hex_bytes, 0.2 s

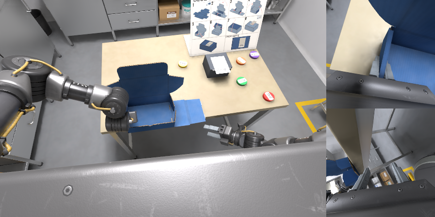R 230 784 271, -76 49 42, 43 87 -24, 62. L -172 698 313, -8 87 48, 99 0 16, 9. Base. Head -6 63. Camera 1578, 0 89 45, 100 0 0

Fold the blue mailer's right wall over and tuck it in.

8007F5838800810802704800800800800800800F4D800800800800800
